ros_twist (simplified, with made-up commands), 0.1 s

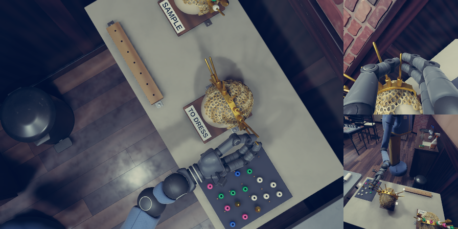R 611 -982 230, 49 -87 0, -55 -31 -78, 1, tips 0 -12 176, 15 11 178, -15 12 178. Base. Camera 575 -757 1520, 9 1 -100, -2 -100 -1

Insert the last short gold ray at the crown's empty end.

twist: {linear: {x: 0.016, y: 0.010, z: -0.020}, angular: {x: 0.00, y: 0.00, z: 0.00}}
gripper: {position: 0.000}
thumb: {thumb_x: 0.000, thumb_y: 0.000, thumb_z: 0.000}
index: {index_x: 0.000, index_y: 0.000, index_z: 0.000}
middle: {middle_x: 0.000, middle_y: 0.000, middle_z: 0.000}
cmd_vel: {linear: {x: 0.000, y: 0.000}, angular: {z: 0.00}}
